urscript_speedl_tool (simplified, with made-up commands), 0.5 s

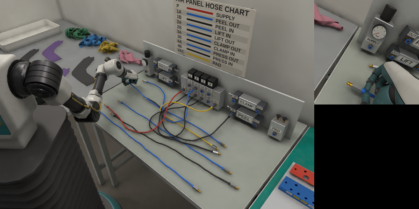R -225 827 1230, -12 98 17, 80 0 60, 0, tips 18 36 106, 20 52 108, 6 44 63, -10 41 57, -22 41 51. Base. Camera 854, -5 63 78, 100 7 0

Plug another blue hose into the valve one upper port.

speedl(in_tool([-0.071, 0.028, -0.044, -0.07, 0.00, 0.33]), a=5)
rq_move(255)
set_thumb([0.000, 0.000, 0.000])
set_index([0.000, 0.000, 0.000])
set_middle([0.000, 0.000, 0.000])
set_ring([-0.001, 0.003, -0.002])
set_little([-0.001, 0.002, -0.001])
set_base([0.000, 0.000, 0.000])
